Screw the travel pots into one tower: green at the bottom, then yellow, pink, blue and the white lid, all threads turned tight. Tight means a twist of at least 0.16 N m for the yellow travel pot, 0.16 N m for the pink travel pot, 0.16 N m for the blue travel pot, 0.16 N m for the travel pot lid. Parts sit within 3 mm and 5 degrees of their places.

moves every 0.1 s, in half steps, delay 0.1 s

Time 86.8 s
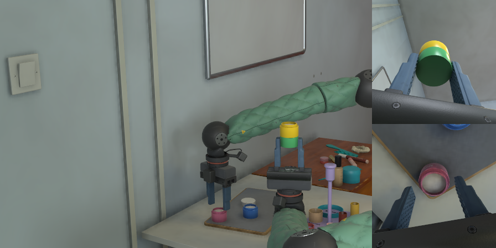C514 R518668674500600500564500423057e640586700 L562600617500400500597500476044e555623496

R503532499
R503526499
R503512499
L504496500
hold
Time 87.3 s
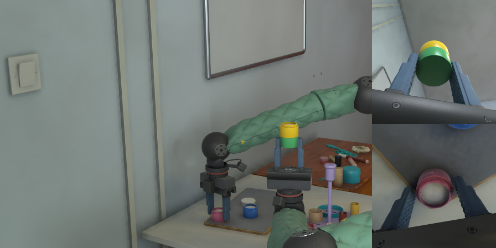C514 R517675674500600500564500423057e639590700 L562600617500400500597500476044e555623496

hold
R504496500500500500494
hold
hold
R503496499500500500494
hold
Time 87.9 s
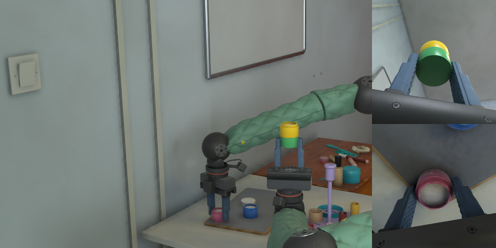C514 R518675674500600500564500423046e639590700 L562600617500400500597500476044e554623496

R503498499500500500494
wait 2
R504496500
R504480500 L502496501500506500500
R503460502 L502496501500514500500e496496507
R505426499499492502500 L504496500500528500500
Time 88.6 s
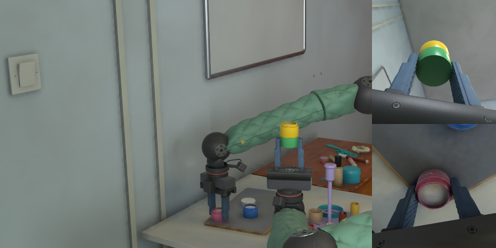C514 R518673674500600500564500423046e640588700 L561600618500400500596500473044e554623496

R507398495499482502500 L505496499500542500500
R514374487500464500500e503454483 L504496500500558500500
R520364477500446500500 L503496499499568502500
R529360466500428500500 L503496499500574500500e497498510
R536366458500416500500 L503496499500574500500
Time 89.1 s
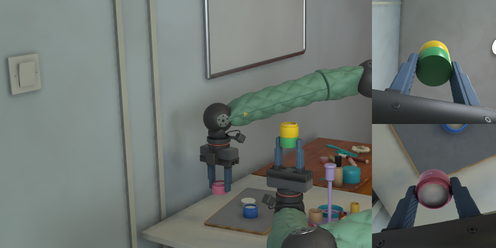C514 R520646671499600500584501445046e645572702 L562600617500400500575500434044e554622496

R543368451501410498500 L503496502500576500500
R547376447501410498500 L503496502500574500500e496498511
R553378436500408500500 L503496502500576500500
R556384431498408499500 L504496500500576500500
R560392429498410499500e508466486 L503496499500574500500e496498507
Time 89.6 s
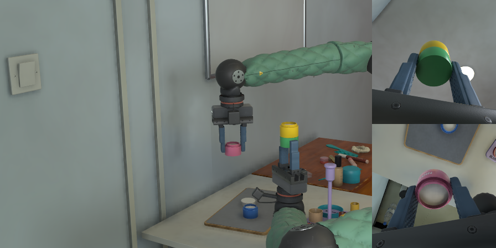C514 R530617658499600501599501514046e650560703 L562600618500400500524500403044e554621497

R565394420498408499500 L503496499500576500500
R568402415500408500500 L504494500500574500500
R572410412500408500500 L503498502500574500500
R575420407501408498500 L502498501500574500500e496496511
R575432407501410498500 L502498501500574500500
